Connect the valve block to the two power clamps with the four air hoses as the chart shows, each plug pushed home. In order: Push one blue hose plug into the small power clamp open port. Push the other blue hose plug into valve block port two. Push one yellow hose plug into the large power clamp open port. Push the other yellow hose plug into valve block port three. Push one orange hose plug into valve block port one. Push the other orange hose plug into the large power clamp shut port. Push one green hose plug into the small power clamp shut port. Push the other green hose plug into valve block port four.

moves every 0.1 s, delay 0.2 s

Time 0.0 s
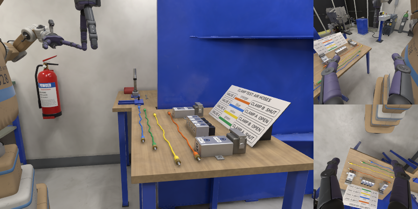C514 R452495395500600500452500588126t500426646i500574647e423431347 L398494476570529435432501427126t500575646i500426647e299497538

R499499498 L499499499
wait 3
R500499499
hold
hold
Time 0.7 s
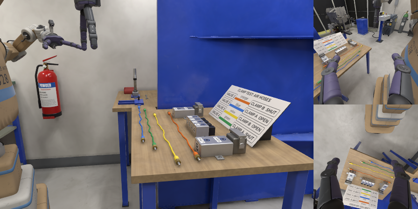C514 R452495395500600500452500588126t500426646i500574647e423431347 L398494476570529435432501427126t500575646i500426647e299497538

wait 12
R499497498 L499496498
R499493498e505496501 L499492498e504497501
R499486498e507490501 L499485498e504491501
R499480499e504482502 L500479498e504484501
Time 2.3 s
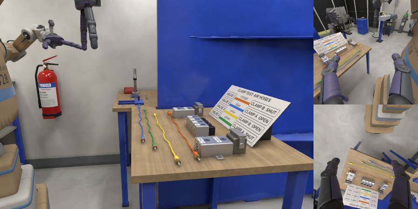C514 R452495395500600500452500588126t500426646i500574647e424431347 L398493476570529435432501427126t500575646i500426647e299496538

R499475499e498478504 L499475498e506483501
R500470498e494476506 L499470499e509484502
R500472498e496476505 L499472499e508483502
R499476499e499478503 L500475498e505481501
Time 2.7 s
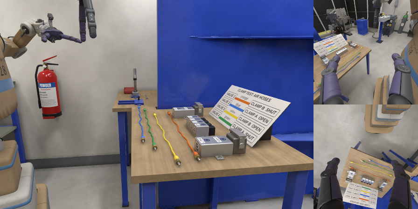C514 R452486395500600500452500588126t500426646i500574647e423422348 L398484476570529435432501427126t500575646i500426647e301489538

R499478499e500479502 L500477498e503481500
R500476498e498478503 L499475498e504481501
R500478498e500479501 L499478499e503482500
R499478499e500479501 L499478499e503481500
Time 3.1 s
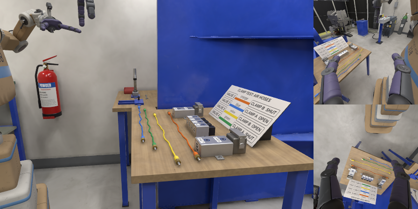C514 R452475395500600500452500588126t500426646i500574647e422412349 L398474476570529435432501427126t500575646i500426647e303481539

R499476499e500478502 L500476499e503480500
R500477498e500479502 L500477498e503480500
R500477498e500479502 L500477498e503480500
R500479498e501479501 L499478498e503482500
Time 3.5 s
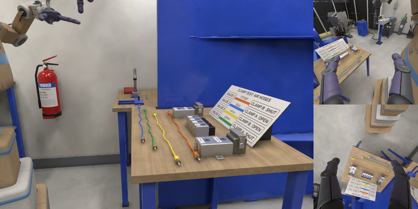C514 R452466395500600500452500588126t500426646i500574647e422403349 L398464476570529435432501427126t500575646i500426647e304472539

R499481499e503480500 L499479499e502482500
R499484499e505482498 L499483499e499482499
R499490498e504489499 L500490498e500490500
R500496498 L499496498e502499500
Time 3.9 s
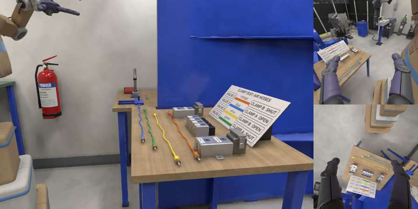C514 R452458396500600500452500588126t500426646i500574647e423394349 L398456476570529435432501427126t500575646i500426647e304464538

Le503502501
hold
hold
hold
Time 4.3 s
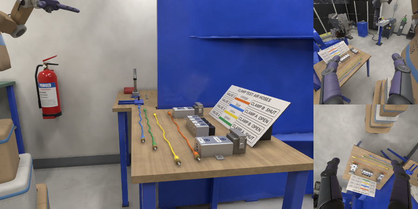C514 R452457396500600500452500588126t500426646i500574647e423393349 L398455476570530435432501427126t500575646i500426647e304464538

R505506502500503499500t500510500i500490500e504501504 L499498498486494514500t500489500i500511500
R511514506499507498500t500512500i500488500e507503508 L499498499471487528500t500488500i500512500
R517524511498511498500t500511500i500489500e510506515 L500498499464484534500t500489500i500511500
R520529514498514497500t500508499i500490499e514510519 L500498499464485534500t500493500i500510500
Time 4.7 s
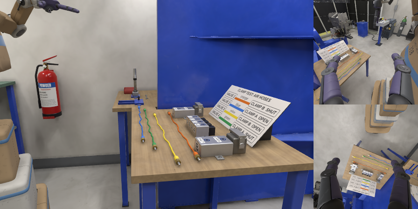C514 R454458397501600499454501589120t500431647i500568647e424394350 L398454476570530435437482424119t500568647i500432647e304463538

R522535517498516496500t500506500i500489500 L499498498464485534500t500494500i500511500
R522541518498518495500t500505500i500489500 L499498498463484535500t500495500i500511500
R520545518499518495500t500506500i500488500 L499499498464484535500t500494500i500511500
R517546518500518495500t500507500i500489496 L499499498464485535500t500493499i500511496
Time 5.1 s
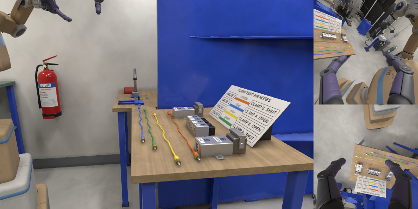C514 R463472404504600494474506596095t500443646i500554647e432400360 L398454476570529435478422441095t500558647i500446647e303463538

R515548517500519496500t500508500i500489491 L499498498463485535500t500492499i500511492
R512548516501519496500t500508500i500487485 L499498498464484534500t500492500i500513485
R508548514501519496500t500508497i500489488 L499499498465484534500t500492497i500512487
R506551513501519496500t500508494i500489493 L499499498463484535500t500492494i500511492
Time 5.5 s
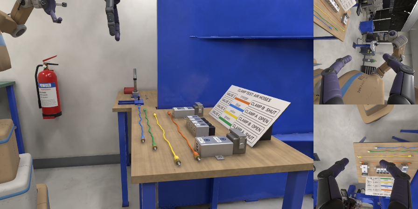C514 R470492411507599491501509600071t500451646i500539641e441412369 L398454476570529435531405491072t500549646i500461641e303463538

R503551512501519496500t500508490i500490497 L499499498463485535500t500492491i500510497
R500549510502519496500t500512487i500494499 L499498499464485535500t500489487i500506499
R496549508502519496500t500510490i500494500 L499498498464485535500t500489490i500505500
R494549506501519496500t500508494i500496500 L499499498463485535500t500492494i500505500
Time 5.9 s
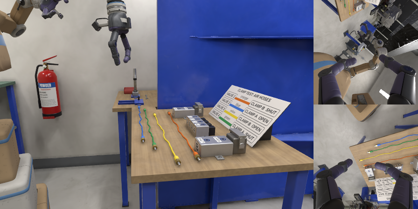C514 R472514417509599489529508595046t500462638i500525631e448427377 L398454476570529435567442546047t500538638i500475631e303463538

R492549504501519497500t500505498e504534515 L499499498463484535500t500494498
R490547503502518497500t500505500 L499498499464484534500t500495500
R487546501501518497500t500505500 L499498498464485534500t500495500i500501500
R485546499501519497500t500504499i500498499 L499499498463485535500t500496499i500502499
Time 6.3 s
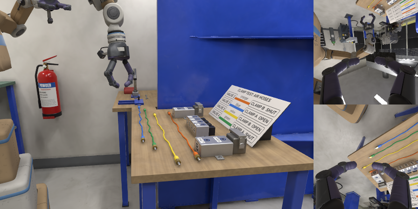C514 R470535420510599487554505584031t500473630i500521631e450442383 L398454476570529435565511575031t500527630i500480631e303463538

R483544497501519497500t500506497i500492496 L499499498464485535500t500494498i500507497
R481543495500519497500t500501500i500497499 L499499498463484535500t500500499i500502499
R481539494500517497500t500504499i500493497 L499498498463484535500t500497499i500506498
R483532494500514498500t500500502i500504502 L500499499466486533500t500500502i500496502
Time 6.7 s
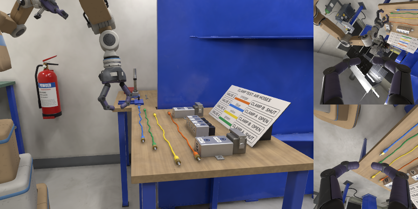C514 R463554420510598485575502566021t500479628i500516629e449457387 L398454476570529435526574562020t500520629i500484629e303463538

R485526494500512498500t500500501 L504503501476489524500
R490518495500508498500 L509507504488494512500t500501501
R494510497500505499500 L513511507492495508500
L516514508492494509500
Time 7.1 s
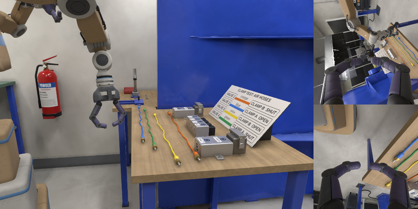C514 R457568418510598482587500549022t500480630i500518630e448467388 L399456477570530436484595527022t500520630i500482630e305464539

L519517510491492511500
L521521511491492513500
L521525511491492514500
L520528509492492514500
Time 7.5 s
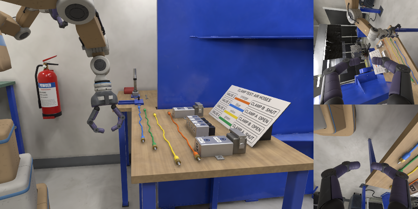C514 R456569418510598482588500547023t500480630i500519630e448468388 L407462482572532438469594512024t500521630i500480631e311469539

L519530508492491515500
L518532507493491515500
L517534506494491516500
R499499498 L515537505495492516500
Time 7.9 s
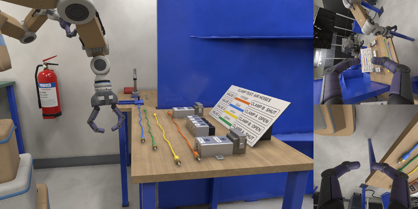C514 R456569418510598482588500547023t500480630i500519630e448468388 L415475486571539441450586496024t500521630i500480631e319473539

L513538503496492517500
L511541502497492517500
L508542502498492517500
L506543502499492517500
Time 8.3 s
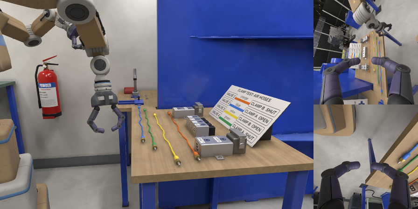C514 R456570418510598482588500547023t500480630i500520630e448468388 L422492489567550445432571483024t500521630i500480631e327478538

L504542501500493517500
L501543500501493517500
L499544501502493518500
L497543502504493517500e519500495
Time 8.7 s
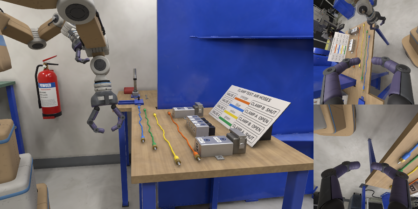C514 R456569418510598482588500547023t500480630i500520630e448468388 L424511490558565450419552473024t500521630i500480631e335481536

L494542502505493517500e517494497
L491542503506493517500e518492497
L489540505507494517500e519494496
L488539507508494516500e521494495
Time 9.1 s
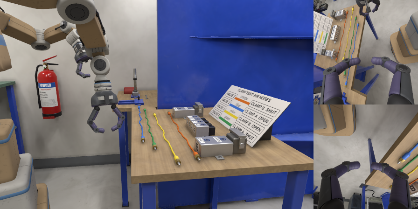C514 R456570418510598482588500547023t500480630i500520630e448468388 L422530492544579458411532467024t500521630i500480631e341480534

L486536508509495515500e520495494
L485534509511495515500e521494493
L484532511512495515500e523492492
L483529514513495514500e523489492
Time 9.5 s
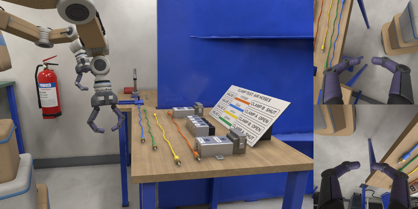C514 R456569418510598482588500547023t500480630i500520630e448468388 L416548496527592470409514462024t500521630i500480631e349478532

L483525517513495513500e522491491
L483522519514496512500e522493489
L483518520515496512500e522492488
L484515522516497511500e523490487
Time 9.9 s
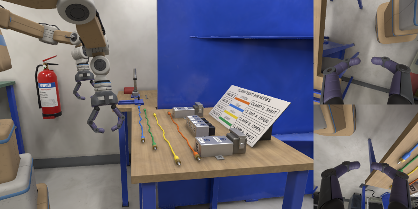C514 R456570418510598482588500547023t500480630i500520630e448468388 L409560503509599488410503457024t500521630i500480631e357475529

L485511524517497510500e522493486
L487508524517497509500e522494484
L488505522515498507500e522493484
L490502521514499506500e519493485
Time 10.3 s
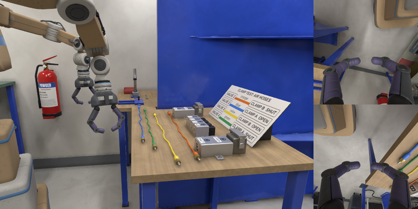C514 R456570418510598482588500547023t500480630i500520630e448468388 L402567513494599510412499453024t500521630i500480631e366472524

L492501517511499505500
L494501512508499504500
L496500505505499502500
hold
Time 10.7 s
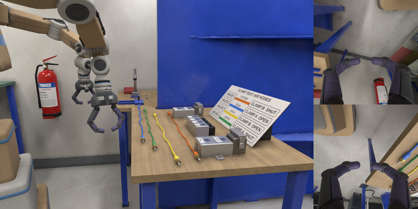C514 R456570418510598482588500547023t500480630i500520630e448468388 L398569522485595527413500451024t500521630i500480631e371470520

hold
hold
L499498499
hold
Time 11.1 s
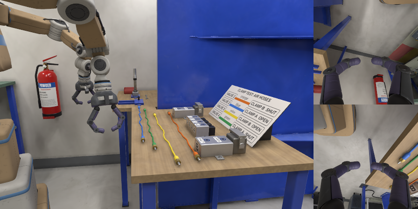C514 R456570418510598482588500547023t500480630i500520630e448468388 L398569524483594530413500451024t500521630i500480631e372471519

R499498498 L498497498
R499497497
L499497499
hold
R499499499
